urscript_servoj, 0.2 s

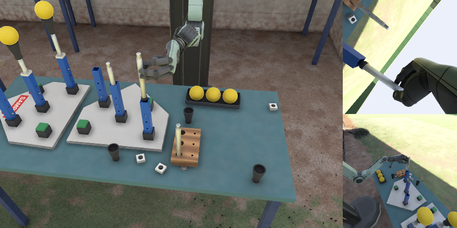R joints 15 14 108 -38 -38 -58, 689 -300 379, 27 -96 0, 96 27 0, 14, tips 20 37 148, 31 70 150, 8 70 150, -13 52 68. Torso joints 626. Base. Camera 1535 -266 991, -71 5 -71, 10 99 -3
servoj([0.2571, 0.2370, 1.8822, -0.6717, -0.6642, -1.0056])
rq_move(223)
set_thumb([0.020, 0.037, 0.148])
set_index([0.031, 0.070, 0.150])
set_middle([0.008, 0.070, 0.150])
set_ring([-0.013, 0.052, 0.068])
set_torso([0.626])
set_base([0.000, 0.000, 0.0000])

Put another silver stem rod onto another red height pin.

servoj([0.2561, 0.2311, 1.8747, -0.6848, -0.6539, -0.9910])
rq_move(254)
set_thumb([0.022, 0.055, 0.143])
set_index([0.030, 0.061, 0.147])
set_middle([0.007, 0.061, 0.146])
set_base([0.000, 0.000, -0.0001])
